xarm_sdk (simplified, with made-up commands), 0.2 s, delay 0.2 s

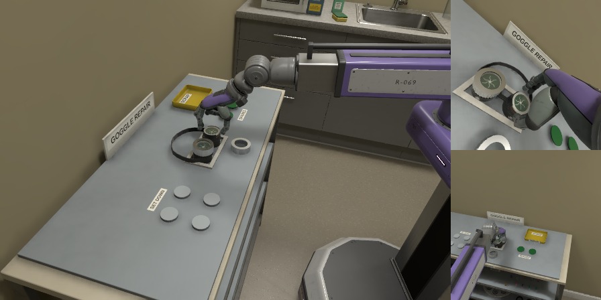R 714 -100 908, 3 -1 -100, 96 -27 3, 55, tips 15 12 122, 23 83 123, 6 83 123, -9 31 78, -18 33 70. Base. Camera 686 752 1467, -2 -80 -60, -100 -2 5
arm.set_servo_cartesian([714.3, -100.3, 908.1, 178.5, 0.0, 74.4])
arm.set_gripper_position(506)
arm.move_thumb(15.1, 12.4, 121.9)
arm.move_index(23.4, 82.6, 123.2)
arm.move_middle(5.9, 83.0, 122.7)
arm.move_ring(-8.8, 31.2, 78.3)
arm.move_little(-18.5, 32.6, 70.2)
base.move(0.0, 0.0, 0.0)

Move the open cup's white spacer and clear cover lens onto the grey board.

arm.set_servo_cartesian([714.2, -100.6, 900.5, 178.0, 0.1, 74.4])
arm.set_gripper_position(501)
arm.move_thumb(15.2, 13.7, 122.0)
arm.move_index(23.5, 81.6, 123.1)
arm.move_middle(5.9, 81.6, 122.7)
arm.move_ring(-8.8, 30.9, 77.7)
arm.move_little(-18.2, 32.9, 70.7)
base.move(-0.1, 0.0, 0.0)
